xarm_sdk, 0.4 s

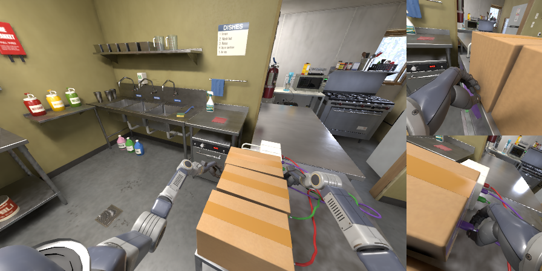R 729 -199 67, 8 32 -94, 99 -9 6, 11, tips 19 34 124, 22 63 127, 7 57 125, -10 43 56, -22 42 50. L 704 127 43, 7 -72 -69, -98 8 -18, 9, tips 15 -35 124, 25 -59 126, 6 -59 125, -10 -40 66, -22 -39 59. Base. Camera 121 33 638, 82 29 -49, 33 -94 0
right.set_servo_cartesian([728.6, -199.3, 66.9, 176.5, -19.3, 85.8])
right.set_gripper_position(95)
right.move_thumb(18.9, 34.1, 123.9)
right.move_index(21.8, 62.8, 126.7)
right.move_middle(7.3, 56.8, 125.2)
right.move_ring(-10.4, 43.3, 56.0)
right.move_little(-22.3, 41.7, 50.4)
left.set_servo_cartesian([704.4, 127.1, 42.6, -165.5, -44.3, -105.0])
left.set_gripper_position(78)
left.move_thumb(15.2, -35.2, 124.5)
left.move_index(24.7, -59.2, 125.8)
left.move_middle(6.1, -58.7, 125.1)
left.move_ring(-9.7, -39.9, 65.7)
left.move_little(-21.6, -39.5, 59.1)
base.move(0.0, 0.0, 0.0)

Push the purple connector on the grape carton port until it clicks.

right.set_servo_cartesian([729.2, -197.5, 66.1, 176.6, -19.1, 85.4])
right.set_gripper_position(241)
right.move_thumb(14.9, 24.7, 124.9)
right.move_index(24.1, 69.0, 125.5)
right.move_middle(6.2, 69.7, 125.2)
right.move_ring(-10.2, 40.1, 65.3)
right.move_little(-21.8, 39.7, 56.6)
left.set_servo_cartesian([703.8, 133.9, 41.4, -165.9, -44.1, -105.2])
left.set_gripper_position(87)
left.move_thumb(15.1, -35.5, 124.4)
left.move_index(24.7, -61.2, 125.8)
left.move_middle(6.1, -59.0, 125.1)
left.move_ring(-9.8, -40.0, 65.5)
left.move_little(-21.4, -39.5, 59.1)
